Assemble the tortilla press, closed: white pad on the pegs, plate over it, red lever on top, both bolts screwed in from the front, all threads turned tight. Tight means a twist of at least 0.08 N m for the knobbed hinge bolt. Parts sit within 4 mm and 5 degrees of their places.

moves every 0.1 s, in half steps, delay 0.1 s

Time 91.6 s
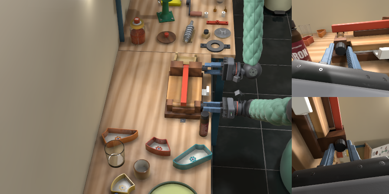C546 R555834617401500511498401485034e620723671 L549843564401500511511522597034e619751473

R500496502594500490489e494512500 L502496502596500490489e496504504
R502496502564500494500e494512498 L502496502566500494500e496504504
hold
R502498500470500504500e488524520 L502498500468500504500e496506502
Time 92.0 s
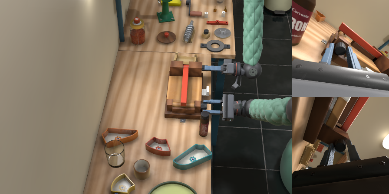C546 R555834617401500511492431428026e620723671 L549843564401500511510456589026e619751473

R502498500424500508500e482538544 L502498500422500508500e486480530
R502498502402500510500e486532534 L502498502402500510496
R502498502398500510500e492518510 L502498502398500510500e478460556
R502498502402500510500e494512498 L502498502400500510500e490492520
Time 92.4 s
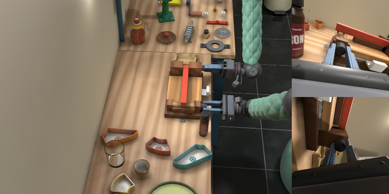C546 R555834617401500511497404474026e618727677 L549843564401500511511509599026e616743482

R502498498402500510500e494510498 L502498498400500510500e492500512
R502498500402500510500e496510498 L502498498400500510500e494506504
R502498500404500510500e496510498 L502498500402500510500e496510498
R502498500404500510500e496508498 L502498500402500510500e496504504
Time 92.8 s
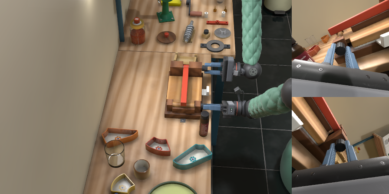C546 R555834617401500511505411545026e618727677 L549843564401499512507575566026e616743482

R502496500404500510500e496508498 L502498500402498510500e492500512
R502496502406500510500e496508500 L502496500402498510500e496508500
R502496502402500510500e496508500 L502496500400500510500e498510498
R502496500404500510500e496508498 L502496498402498510500e494504506
